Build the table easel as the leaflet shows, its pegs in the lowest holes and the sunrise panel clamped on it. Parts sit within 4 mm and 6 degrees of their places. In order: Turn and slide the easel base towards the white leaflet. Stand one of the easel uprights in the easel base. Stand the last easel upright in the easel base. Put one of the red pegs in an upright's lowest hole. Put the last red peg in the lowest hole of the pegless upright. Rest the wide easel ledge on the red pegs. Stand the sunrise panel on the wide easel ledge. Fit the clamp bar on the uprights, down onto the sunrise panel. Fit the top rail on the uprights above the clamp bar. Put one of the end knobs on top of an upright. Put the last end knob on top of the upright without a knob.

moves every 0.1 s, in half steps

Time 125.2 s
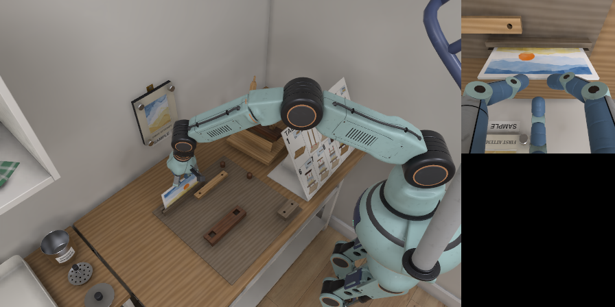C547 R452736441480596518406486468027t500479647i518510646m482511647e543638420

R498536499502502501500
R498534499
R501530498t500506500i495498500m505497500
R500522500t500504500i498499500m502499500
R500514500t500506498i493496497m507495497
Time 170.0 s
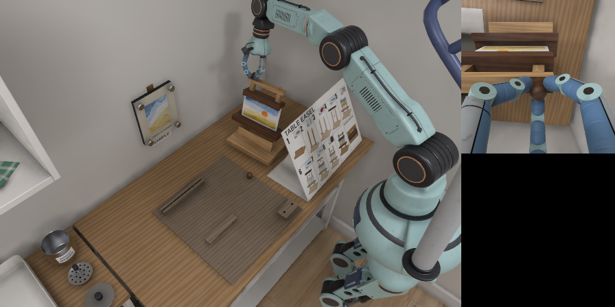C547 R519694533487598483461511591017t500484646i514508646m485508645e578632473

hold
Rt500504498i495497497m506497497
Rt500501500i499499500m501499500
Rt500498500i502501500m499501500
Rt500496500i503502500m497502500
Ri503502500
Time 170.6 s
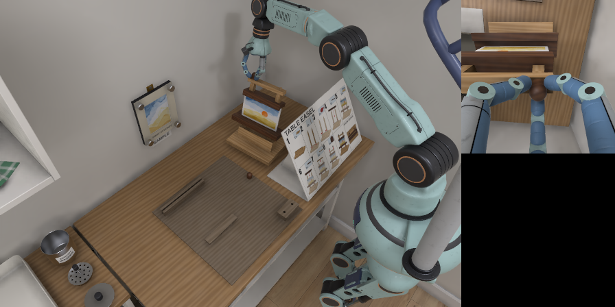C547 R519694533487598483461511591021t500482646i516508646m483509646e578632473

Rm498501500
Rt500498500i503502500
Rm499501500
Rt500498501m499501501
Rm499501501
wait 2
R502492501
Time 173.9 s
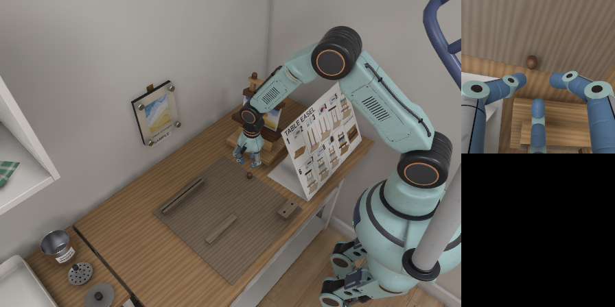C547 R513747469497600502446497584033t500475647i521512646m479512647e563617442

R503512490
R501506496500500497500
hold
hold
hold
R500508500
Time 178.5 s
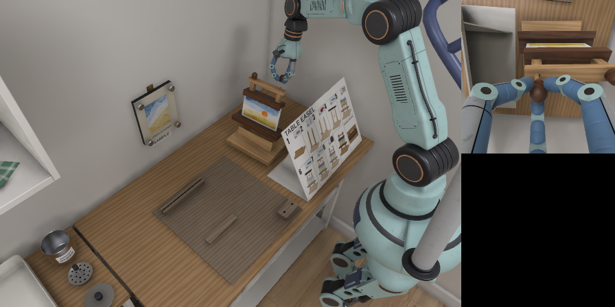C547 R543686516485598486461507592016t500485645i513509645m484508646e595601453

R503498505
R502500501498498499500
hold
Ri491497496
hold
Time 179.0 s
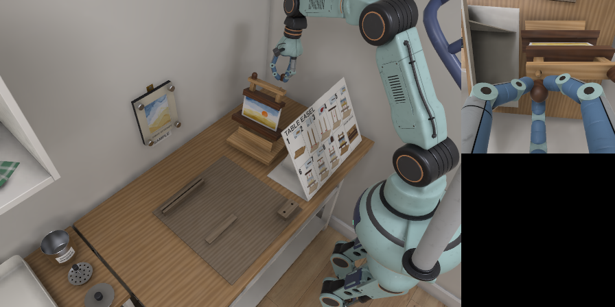C547 R544686517487598483461511591016t500485646i515507646m486509646e595602455

hold
R498502499
R498506499499502502500m512493493
R498510499
R498510499
R498510496
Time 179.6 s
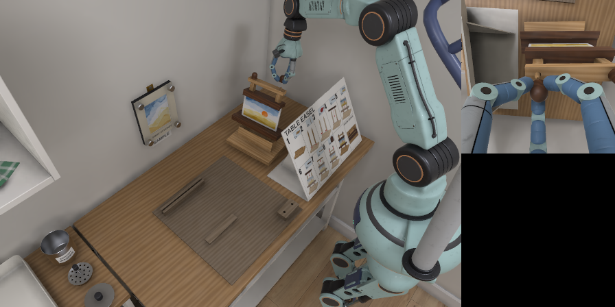C547 R544687516487598483461511592016t500485646i515508646m486509646e594602455

R498512496
R500512497
R498510499i490498496m511494494
R497510497
R497510497
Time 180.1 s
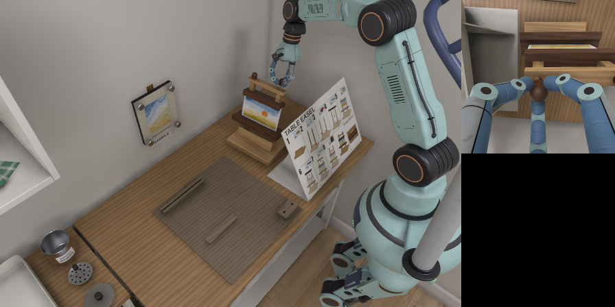C547 R543690516487598483461511592016t500485646i514508646m485508646e594603455

R500510497
R500512497
R497512497
R497510497
R498510499
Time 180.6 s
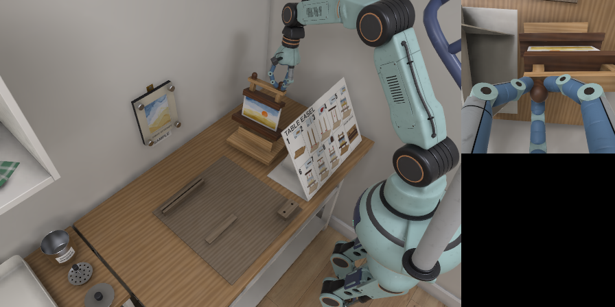C547 R543693515487598482461511592016t500485646i514508646m485508646e593603456

R498508499
hold
R500502500
hold
hold
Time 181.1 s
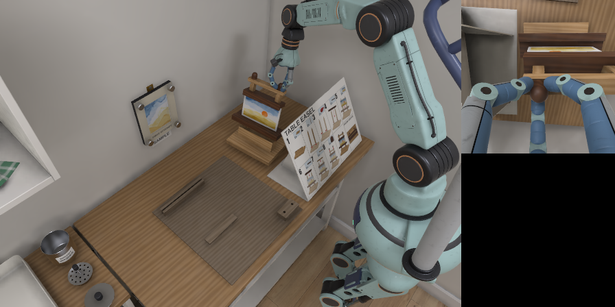C547 R542694515487598483461511592016t500485646i514509646m485508646e593603456

hold
Rt499504498i492497496m510495495
Rt500502499i497499498m504498498
Rt500499500i501500500m499500500
Rt500497500i502501500m498501500
Rt500495500i504502500m496502500
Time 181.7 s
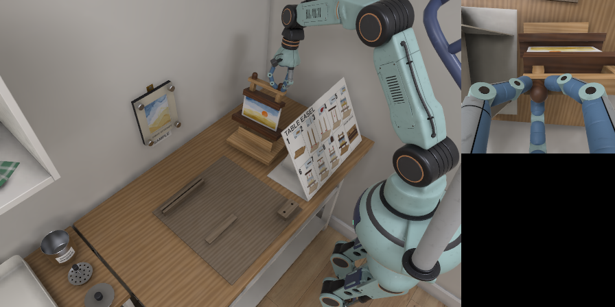C547 R542694515487598483461511592020t500482646i516509646m483509646e593603456

hold
Rt500497500m498501500
hold
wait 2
R502490501
R503480503
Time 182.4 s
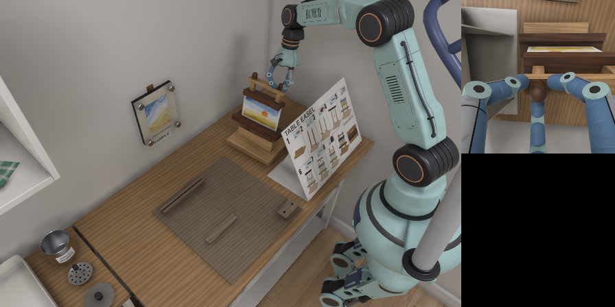C547 R542694515487598482461511592027t500479646i518511646m481510646e593603456

R502464507502502501500t500499500m500501500
R498454512t500493500i506504500m494504500
R485456518t500485501i513508501m487508501
R467470524502498501500i512507501
R453498529
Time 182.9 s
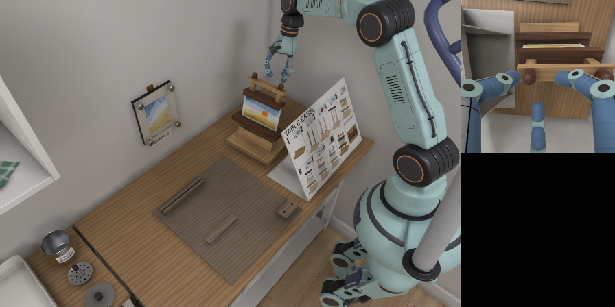C547 R539684519486598484462510592051t500466647i528517647m471517647e593604457

R448526525500500500500t500497500m497502500
R458544517
R470550509497500500500
R483544499i501500500
R489536494
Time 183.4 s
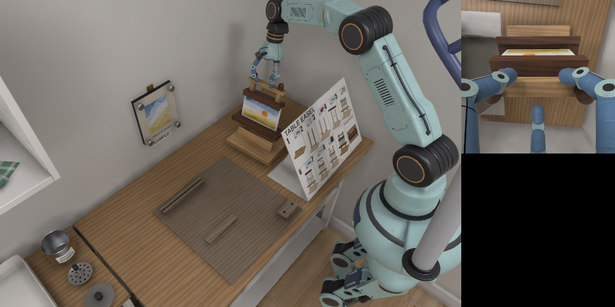C547 R529694522486597482461511592057t500463647i531518647m468518647e586613463

R490522490
R490512487
R490504487
R492498488
R492496491
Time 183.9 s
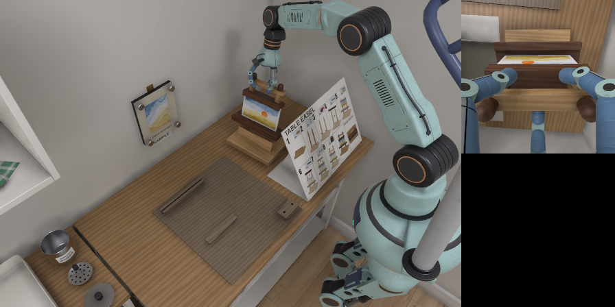C547 R527697519486597482461511592058t500463647i532518647m468519647e585613462

R495498493m500500499
Rm501499499
R502500501m503499499
R502502504m503498499
R503502505m504498499
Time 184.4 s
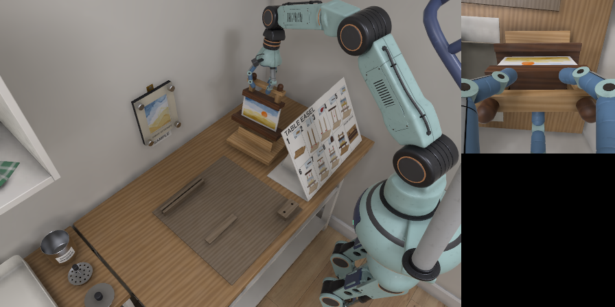C547 R527697519486597482461511592059t500463647i532518647m466520647e584613462

R505502507
R505500507
R505500504m502499500
R505500504
hold
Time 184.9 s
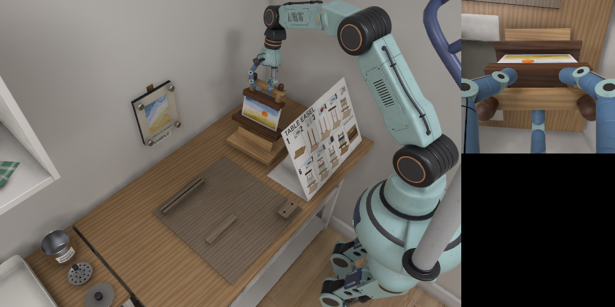C547 R528697520486597482461511592057t500463647i532518647m469518646e585613463

R500502503m500499501
Rm499500501
R500500500m499501500
Rm499501500
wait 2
R502498501
R503496503
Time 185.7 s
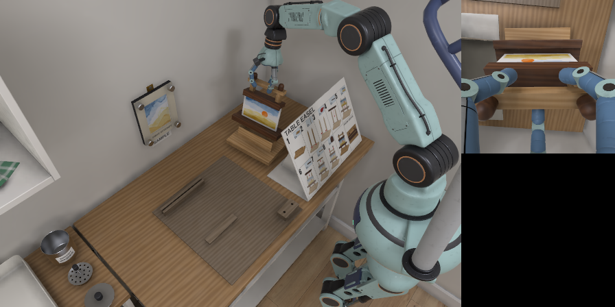C547 R528697521486597482461511592058t500463647i532518647m468518647e585614463

R505486507
R506474508
R506460508503502500500
R505448504506502499500t500501500i499499500m501499500
R498440493512502502500t500505499i494497499m506497499
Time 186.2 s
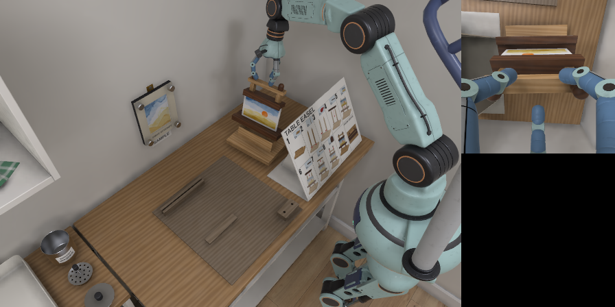C547 R529689522486598484462509592057t500463647i532518647m468518647e587611461

R487434479519504505500t500501500i499500500m501500500
R477430462528506510500t500504499i495497499m505497499
R468426450535508514500t500500501i501500500m499500500
R463426444537506518500
R462432445536504519500t500499500
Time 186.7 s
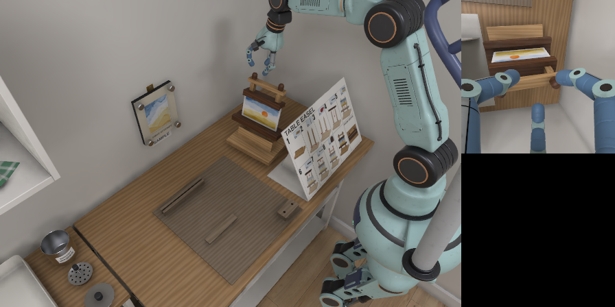C547 R522670513475596512468480593050t500466647i529516646m471516646e594595441

R464444447532502521500
R467462452525500520500
R474478466515500513500
R482490478509500508500
R490498490
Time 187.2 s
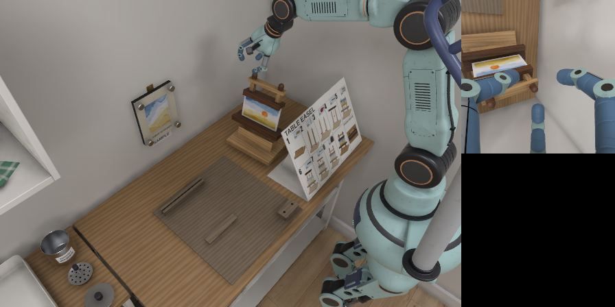C547 R514660502462587531473457586052t500466646i530517646m471517646e602588427

R497500495
hold
hold
R500500500502500501500
hold
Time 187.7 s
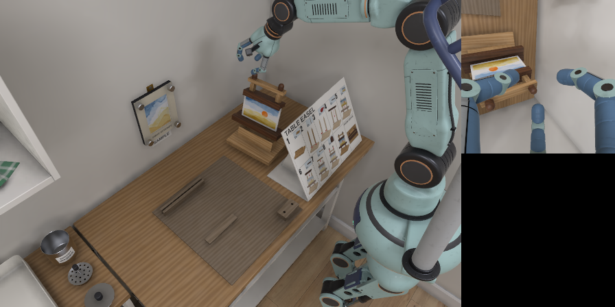C547 R514660502461586532474456586052t500466646i530517646m471517646e602588426

hold
hold
hold
hold
hold
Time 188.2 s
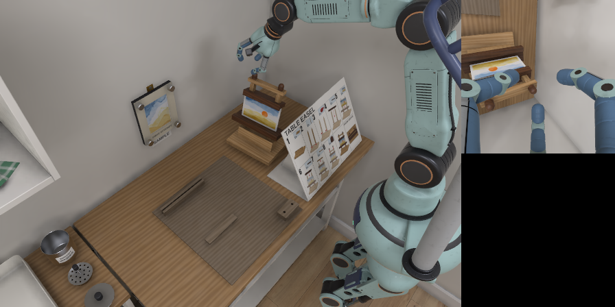C547 R514660502461586532474456586052t500466646i530517646m471517646e603587426

hold
hold
hold
hold
hold
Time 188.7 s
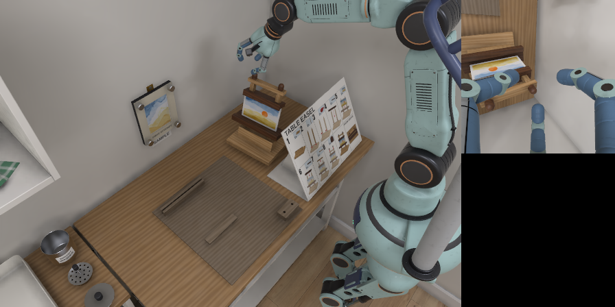C547 R514660502461586532474456586052t500466646i530517646m471517646e603587426

done
